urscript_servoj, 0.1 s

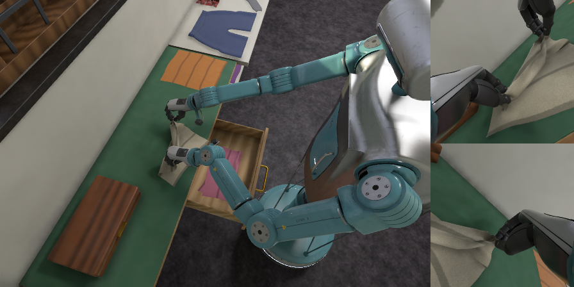R joints 59 1 -48 49 2 -49 47, 701 -66 834, 23 0 -97, 97 0 23, 0, tips 15 41 123, 22 55 125, 5 57 125. L joints 45 17 -51 79 -3 -57 55, 631 115 810, 28 1 -96, -96 -1 -28, 0, tips 17 -41 125, 24 -52 126, 3 -46 125. Torso joints 301. Base. Camera 377 526 1696, 12 -52 -85, -96 -29 4
servoj([1.0261, 0.0129, -0.8375, 0.8636, 0.0356, -0.8627, 0.8144]) # right
rq_move(255) # right
set_thumb([0.015, 0.041, 0.123]) # right
set_index([0.022, 0.055, 0.125]) # right
set_middle([0.005, 0.057, 0.125]) # right
servoj([0.7779, 0.2886, -0.8892, 1.3797, -0.0583, -0.9895, 0.9554]) # left
rq_move(255) # left
set_thumb([0.017, -0.041, 0.125]) # left
set_index([0.024, -0.052, 0.126]) # left
set_middle([0.003, -0.046, 0.125]) # left
set_torso([0.301])
set_base([0.000, 0.000, 0.0000])

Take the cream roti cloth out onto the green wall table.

servoj([1.0248, 0.0099, -0.8404, 0.8497, 0.0039, -0.8318, 0.8370]) # right
set_thumb([0.017, 0.054, 0.118]) # right
set_index([0.021, 0.045, 0.121]) # right
set_middle([0.005, 0.052, 0.122]) # right
servoj([0.7875, 0.2743, -0.8835, 1.3313, -0.0921, -0.9348, 0.9720]) # left
set_thumb([0.018, -0.063, 0.117]) # left
set_index([0.020, -0.038, 0.121]) # left
set_middle([0.005, -0.040, 0.122]) # left
